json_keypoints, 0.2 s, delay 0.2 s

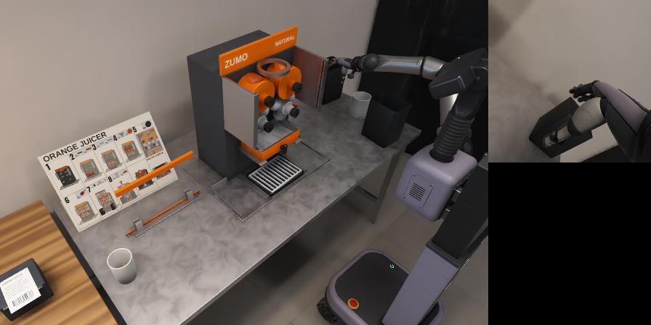R 679 -272 971, 42 -3 -91, 91 -7 42, 81, tips 13 -11 103, 18 89 104, 3 90 105, -11 90 102. Base. Camera -204 985 1775, 57 -46 -68, -63 -78 0
{"arm": {"points": [628.5, -268.0, 1079.7, 633.2, -268.2, 949.7, 724.3, -274.8, 991.9], "thumb": [12.6, -10.7, 103.1], "index": [18.0, 89.2, 104.2], "middle": [3.5, 89.5, 105.0], "ring": [-10.8, 89.8, 102.1]}, "base": [0.0, 0.0, 0.000]}

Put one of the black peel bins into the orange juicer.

{"arm": {"points": [628.7, -267.4, 1079.8, 633.4, -267.7, 949.8, 724.5, -274.2, 992.0], "thumb": [12.6, -10.8, 103.6], "index": [18.2, 88.8, 104.7], "middle": [3.4, 89.8, 104.9], "ring": [-10.9, 89.7, 102.0]}, "base": [52.3, -88.2, 0.007]}
